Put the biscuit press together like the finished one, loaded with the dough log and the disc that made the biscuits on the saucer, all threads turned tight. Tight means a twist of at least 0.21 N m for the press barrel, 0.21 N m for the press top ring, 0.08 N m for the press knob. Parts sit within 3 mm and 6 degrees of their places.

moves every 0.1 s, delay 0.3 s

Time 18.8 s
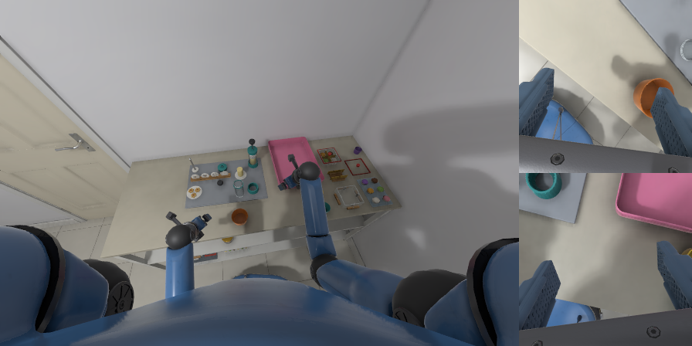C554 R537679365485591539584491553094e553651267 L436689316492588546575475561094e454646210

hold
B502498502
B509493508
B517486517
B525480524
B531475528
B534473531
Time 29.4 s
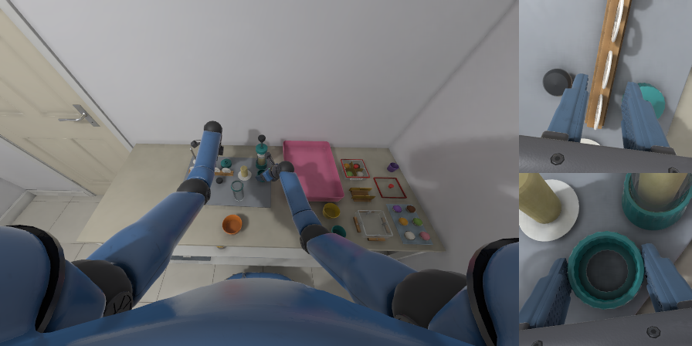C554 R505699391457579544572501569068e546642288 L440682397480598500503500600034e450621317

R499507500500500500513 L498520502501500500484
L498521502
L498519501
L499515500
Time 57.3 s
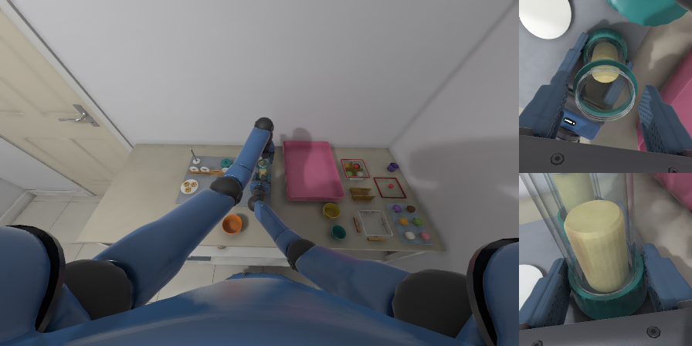C554 R506701392516535593599500483068e535645277 L506673390500600500592500540068e476616316

L500500500500448500500
L500499500500448500500
L500499499499448500500
L500500500499448500500
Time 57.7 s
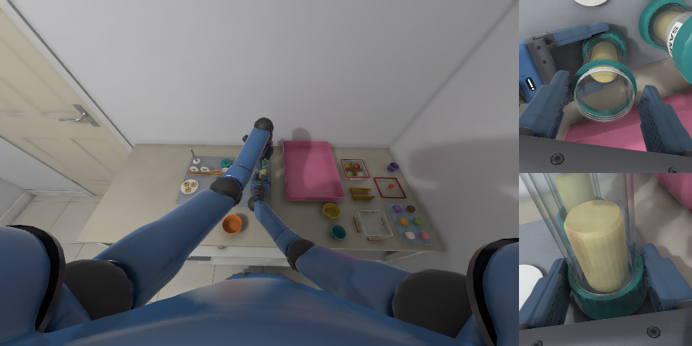C554 R506701392516535592599500483068e535645277 L506673390500600501535499594068e476616315

L500500500500447500500
L500500500500448500500
L500500499500448500500
L500499500500448500500
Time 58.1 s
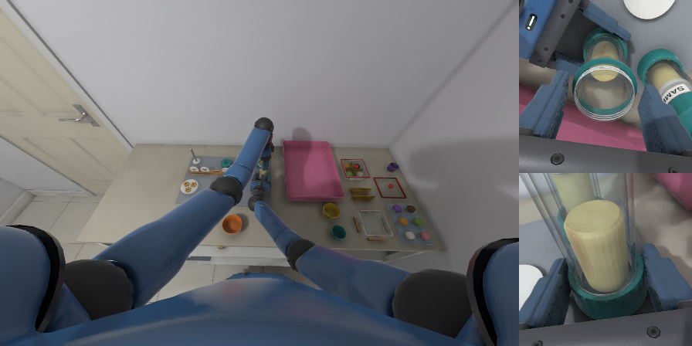C554 R506701392516535592599500483068e535645277 L506673390500600500448500585068e476616315

L500500500500448499500
L500500500500448499500
L500500500499452500500
L500499500499462500500
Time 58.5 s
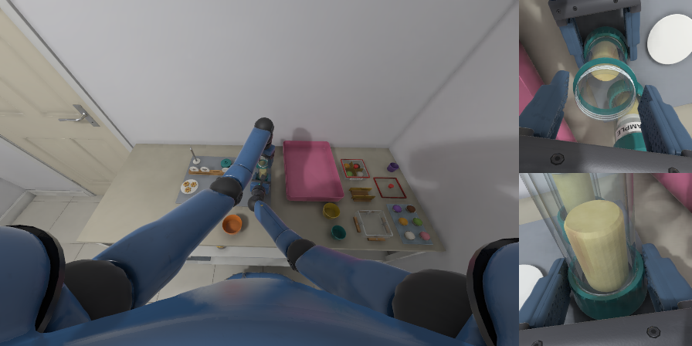C554 R506701392516535592599500483068e535645277 L506673390500600500405500531068e476616315

L500499500500475500460
L500500500500489500460
L500500500500497500460
hold
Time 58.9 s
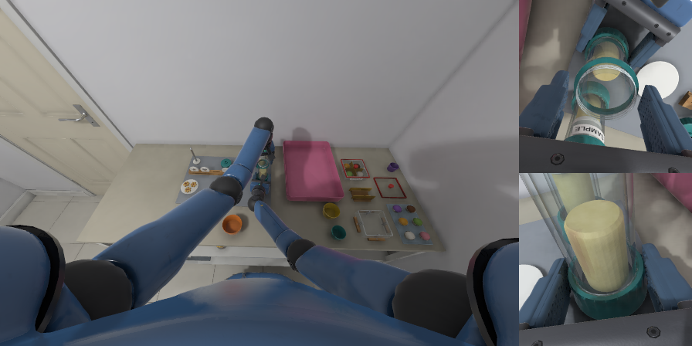C554 R506701392516535592599500483068e535645277 L506673390500600500403500474068e476616316

L500500500500501500460
L500500500500501500490
L500500500500500500490
L500500500500500500490
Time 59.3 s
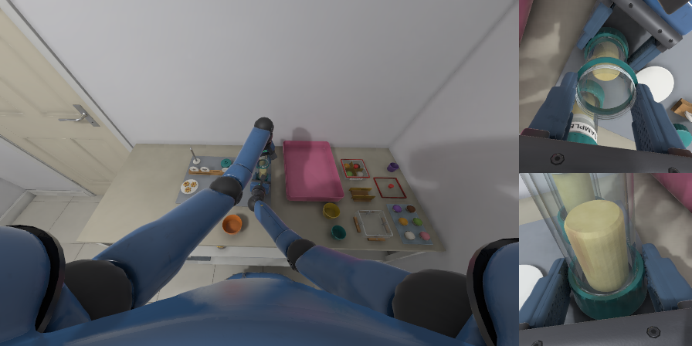C554 R506701392516535593599500483068e535645277 L506673390500600500404500472052e476615316

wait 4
L500500499500511500500
L500500499500524500500
L500500500500537500500
L500500500500547500500
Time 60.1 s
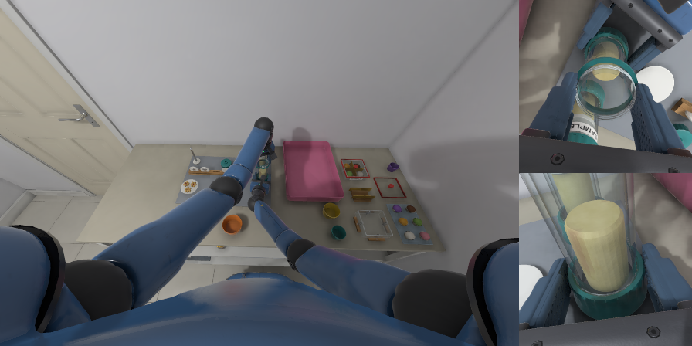C554 R506701392516535593599500483068e535645277 L506673390500600500401500483052e476616315

L500500500501551500500
L500500500501553500500
L500500500501553500500
L500500501501552500500
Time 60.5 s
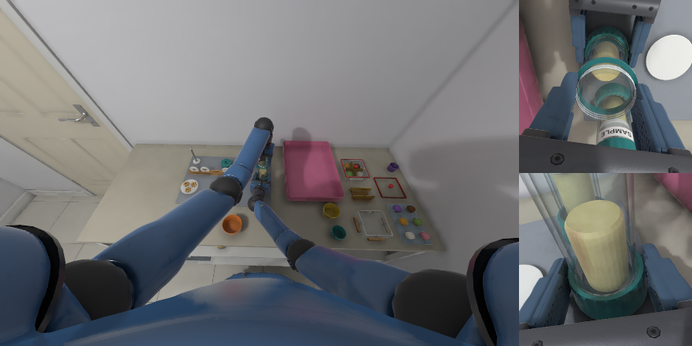C554 R506701392516535593599499483068e535645277 L506673389501600500415501552052e476616315

L500500501501553500500
L500500501501553500500
L499500501501553500500
L500500501501553500500
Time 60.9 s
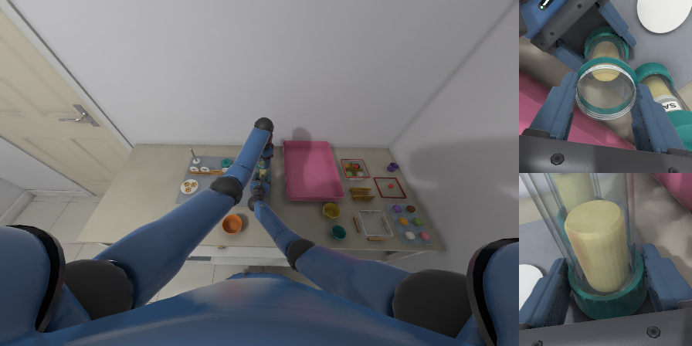C554 R506701392516535592599499483068e535645277 L506673389500600499470501595052e476615316

L500500501501552500500
L500500501502552500500
L500500501502553499500
L500500501501552499500
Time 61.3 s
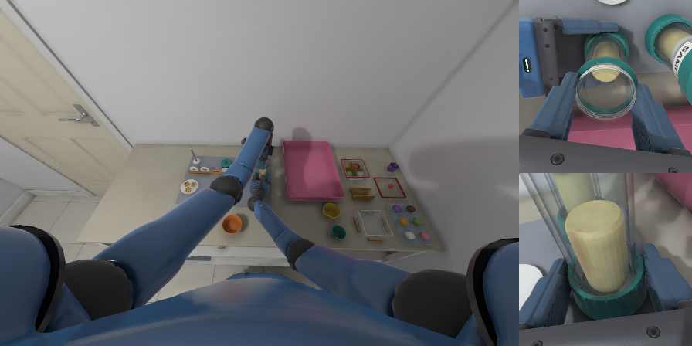C554 R506701392516535592599499483068e535645277 L506673389500600499548501588052e476615316

L500500501501549499500
L500500501501544499500
L501500501501533499500
L501500501501523499500
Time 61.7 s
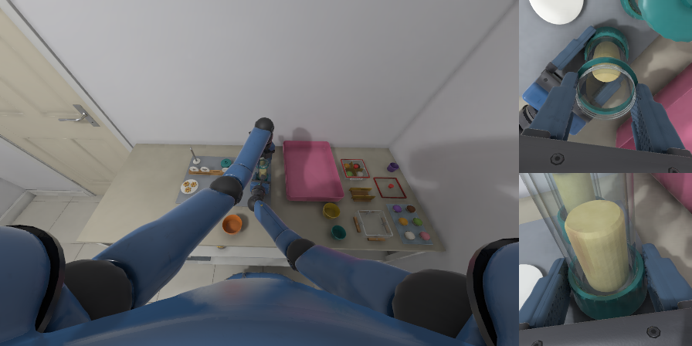C554 R506701392516535592599499483068e535645277 L506673389499600499596501528052e476615316

L500500501501517498500
L500500500500514498500
L500500500500509499500
hold
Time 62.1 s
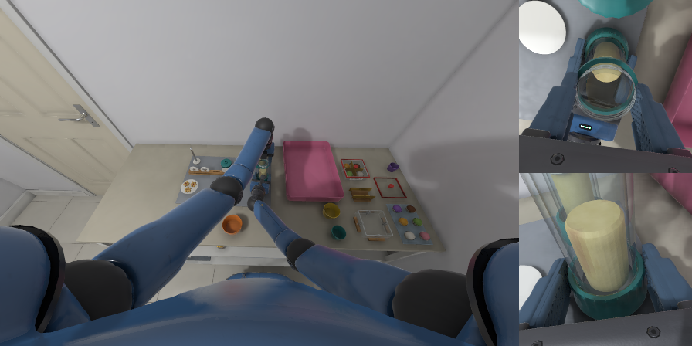C554 R506701392517535592598499482068e535645277 L506673389499600500599501490052e476616315

R499500500500498501500 L500500500
hold
L500500500500501499516
hold
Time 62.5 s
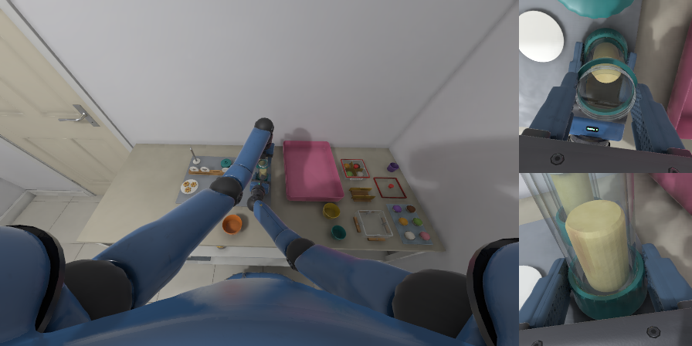C554 R506701392517535592598499482068e534645277 L506673389500600500599500483052e476616315

hold
hold
hold
hold
